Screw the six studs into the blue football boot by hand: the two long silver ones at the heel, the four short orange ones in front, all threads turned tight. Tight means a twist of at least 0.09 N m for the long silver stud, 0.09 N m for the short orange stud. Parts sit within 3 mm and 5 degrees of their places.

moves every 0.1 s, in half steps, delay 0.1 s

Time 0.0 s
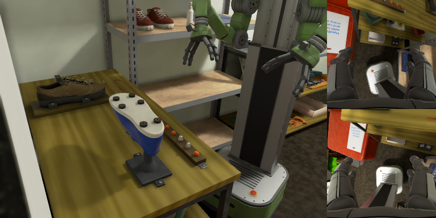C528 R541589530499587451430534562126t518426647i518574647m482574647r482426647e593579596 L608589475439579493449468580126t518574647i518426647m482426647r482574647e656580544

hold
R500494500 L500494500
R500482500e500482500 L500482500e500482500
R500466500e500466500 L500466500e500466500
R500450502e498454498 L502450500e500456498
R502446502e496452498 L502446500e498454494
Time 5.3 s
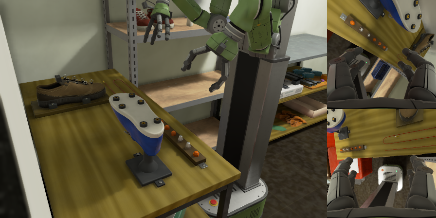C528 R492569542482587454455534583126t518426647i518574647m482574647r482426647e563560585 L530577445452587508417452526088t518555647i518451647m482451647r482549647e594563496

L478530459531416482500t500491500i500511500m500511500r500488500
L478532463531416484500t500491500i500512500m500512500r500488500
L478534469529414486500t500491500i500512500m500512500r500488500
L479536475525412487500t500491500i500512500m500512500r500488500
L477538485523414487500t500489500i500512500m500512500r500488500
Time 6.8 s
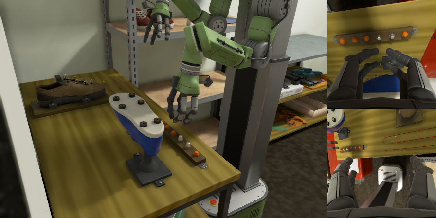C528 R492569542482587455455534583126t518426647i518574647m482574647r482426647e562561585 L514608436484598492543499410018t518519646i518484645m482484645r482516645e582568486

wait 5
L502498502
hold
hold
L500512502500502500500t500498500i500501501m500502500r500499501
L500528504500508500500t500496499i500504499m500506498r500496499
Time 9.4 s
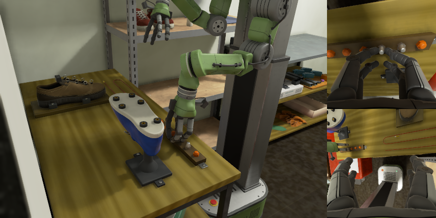C528 R492569542483587454455534583126t518426647i518574647m482574647r482426647e562561585 L513627437483598494538501408012t518514647i518486647m482487646r482513647e585569488

Lt500492496i500513494m500511495r500489495
Lt500489495i500516493m500513494r500486494
Lt500490496
L502496502t500490496m500508497
L502492502
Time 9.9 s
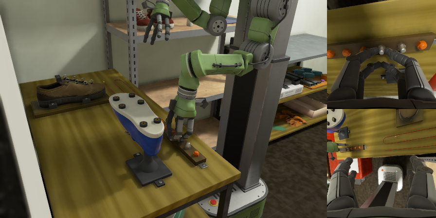C528 R492569542483587454455534583126t518426647i518574647m482574647r482426647e562561585 L513627438484598494538501408009t518513646i518487646m482493643r482505643e585569488

L500486500498500500500
L500480500498496500500
L502468498500476500500
L506458496502454500500
L508440494502432500500
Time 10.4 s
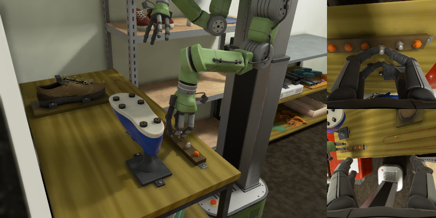C528 R492569542483587454455534583126t518426647i518574647m482574647r482426647e562561585 L513622437484598491548500412009t518513646i518487646m482494644r482505644e585569488

L510422493500416500500
L510404493500406500500
L512398495500408500500
L508416498500428500500
L506442500502450498500
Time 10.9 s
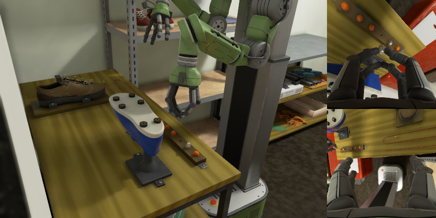C528 R492569542483587454455534583126t518426647i518574647m482574647r482426647e562561585 L516600435493598483595501468009t518513646i518487646m482494644r482505644e580567486

L506456498502462498500
L506460498500466498500
L506460500500466500500
L502454494500458500500
L497444486500448500500
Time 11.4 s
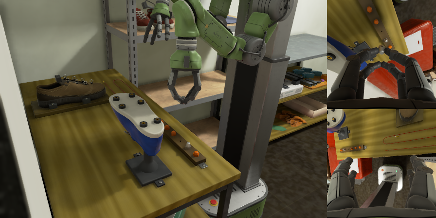C528 R492569542483587455455534583126t518426647i518574647m482574647r482426647e562561585 L517589435500598483600501503009t518513646i518487646m482494644r482505644e575564483

L497438480500440500500
L486442463500432500500
L471456440500420502500
L460476422500410502500
L455494416500406500500e428452428
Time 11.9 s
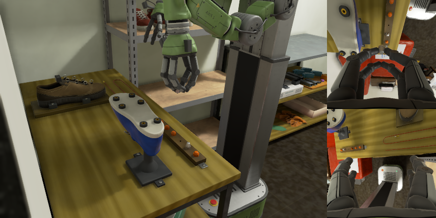C528 R492569542482587454455534583126t518426647i518574647m482574647r482426647e562561585 L513576425510599487580500561009t518513646i518487646m482494644r482505644e566545476

L456504420498410500500e434456430
L460506430498416502500e442462435
L469504448498434504500
L480500465498456502500
L489500483498478502500
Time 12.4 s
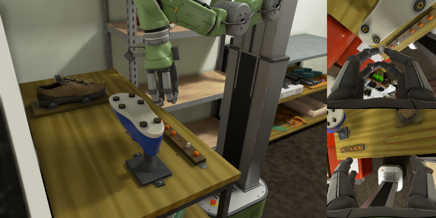C528 R491569542483587454455534583126t518426647i518574647m482574647r482426647e562561585 L503578407517598497520499598009t518513646i518487646m482494644r482505644e550534459

L496500494498492502500
L500498500
hold
hold
L502506500
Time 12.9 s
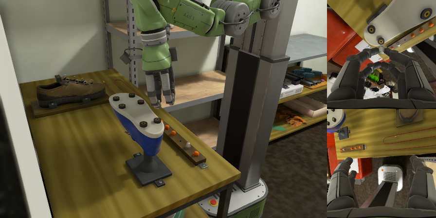C528 R492569542482587454455534583126t518426647i518574647m482574647r482426647e562561585 L502578406517599498514500599009t518513646i518487646m482494644r482505644e548533456

L502516500
L502524500
L502526500
L502522500
L502516500
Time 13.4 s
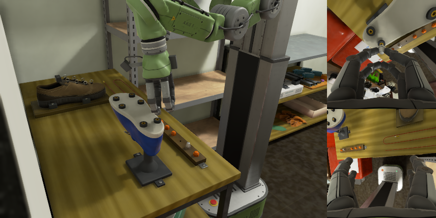C528 R492569542482587455455534583126t518426647i518574647m482574647r482426647e562561585 L502583405517598498514500599009t518513646i518487646m482494644r482505644e548536456

L502510502
L502508502
L502506502
L502506502
hold
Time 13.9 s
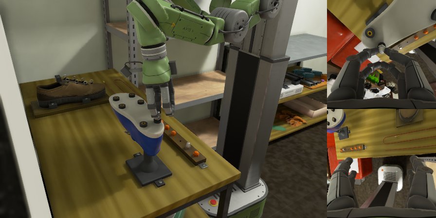C528 R492569542482587455455534583126t518426647i518574647m482574647r482426647e562561585 L502586405517599498514500599009t518513646i518487646m482494644r482505644e549538456

L502502502
hold
hold
L502502500500518500500t500488495i500518492m500510495r500490495
L502500496500540500500t500485494i500521490m500514493r500486493
L500500492500570500500i500522490
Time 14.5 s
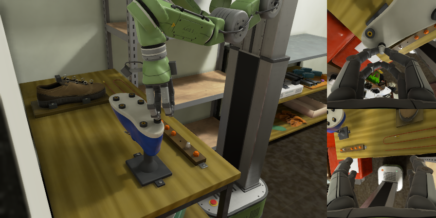C528 R492569542482587454455534583126t518426647i518574647m482574647r482426647e562561585 L502586405517599497518500598009t518513646i518487646m482494644r482505644e549539457

L497500490500596500500
L493500490498610500500t500485493
L491502490498612500500
L490502495498612498500
L488500497498612498500
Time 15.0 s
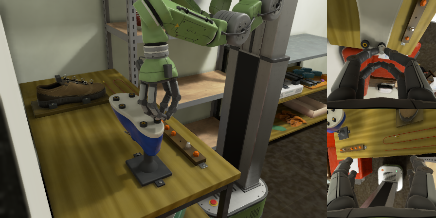C528 R492569542483587454455534583126t518426647i518574647m482574647r482426647e562561585 L500586402508599486584501554008t518512646i518488646m482494643r482505643e552541460

L486500499498612500500
L486502501500612500500e518500505
L488502505498612500500e516496503
L488500507498612500500
L489500511498612500500
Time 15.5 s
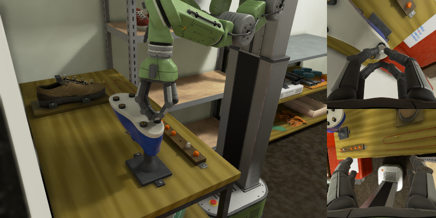C528 R492569542483587455455534583126t518426647i518574647m482574647r482426647e563560585 L496586402492598484591500458008t519512646i518488646m482494643r482505643e556542462

L491502513498612500500
L495502514498612500500
L497502514500612498500
L499502514500612498500
L503502516500612500500
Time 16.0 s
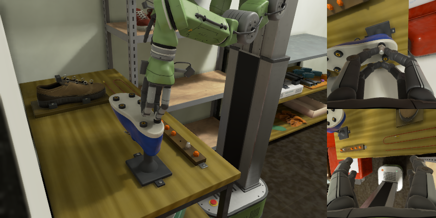C528 R492569542482587454455534583126t518426647i518574647m482574647r482426647e563560585 L493586405483598497514500401008t518512646i518488646m482494643r482505643e558539460

L505502516498612500500
L509502514498612500500
Re500502500 L511502511500614500500e485458485
L513502509500614500500
L514502507500612498500
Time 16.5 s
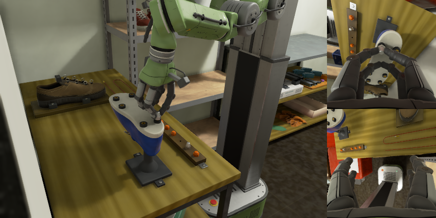C528 R492569542483587454455534583126t518426647i518574647m482574647r482426647e563560585 L495586409488598513424499435008t518512646i518487646m482494643r482505643e555532456

L514502505498612498500
L516500503500612500500
L516498499500612500500e484484495
L514496497500600498500e486494499
L512494497498582498500e488496501
